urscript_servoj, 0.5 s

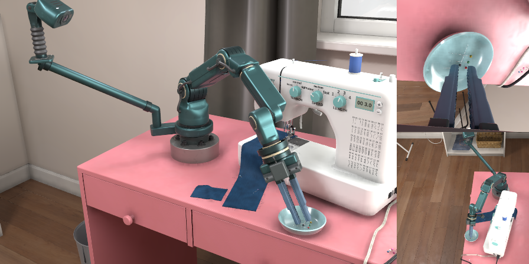R joints -20 52 71 15 28 34, 447 156 27, 41 28 -87, 34 84 43, 12. Camera 1266 -214 587, -91 16 -37, 19 98 -3
servoj([-0.3577, 0.9150, 1.2455, 0.2633, 0.4893, 0.6018])
rq_move(216)

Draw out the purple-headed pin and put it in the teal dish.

servoj([-0.3385, 0.6767, 1.4438, 0.3569, 0.6490, 0.6183])
